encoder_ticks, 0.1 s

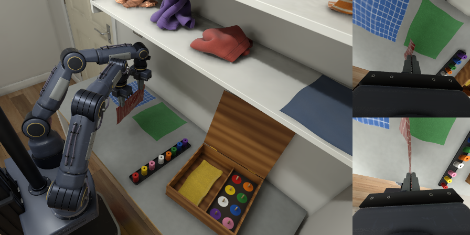R joints -49 48 -7 64 -9 83 20, 442 123 1039, 0 0 -100, 44 -90 0, 2. L joints -14 43 -10 51 -13 88 34, 596 197 1039, -1 0 -100, 45 -89 0, 2. Torso joints 473. Base. Camera 84 -696 1835, 48 53 -70, 80 -59 10
1491,2590,1971,2773,1940,2989,2275,2,1891,2540,1939,2632,1895,3054,2434,2,473,0,0,2048

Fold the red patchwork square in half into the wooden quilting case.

1492,2590,1971,2774,1940,2989,2275,3,1890,2541,1939,2631,1894,3054,2434,3,473,14,-61,2033
